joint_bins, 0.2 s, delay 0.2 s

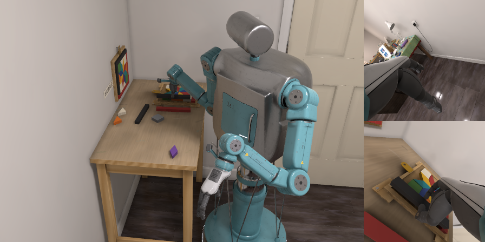R joints -10 4 79 123 -12 -102 53, 20 -615 48, 3 -1 -100, -67 -74 -1, 10, tips 18 29 107, 18 63 108, 6 45 62. L joints 37 26 -23 119 12 -107 44, 507 242 149, 0 0 -100, -95 -31 0, 96, tips 15 12 123, 21 -106 124, 4 -106 125. Torso joints 305. Base. Camera 1147 914 1052, -52 -67 -53, -79 62 0

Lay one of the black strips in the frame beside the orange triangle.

128 128 128 128 128 128 128 0 128 128 128 128 128 128 128 128 128 128 128 128 128 128 128 128 255 128 128 128 128 128 128 128 128 128 128 128 128 128
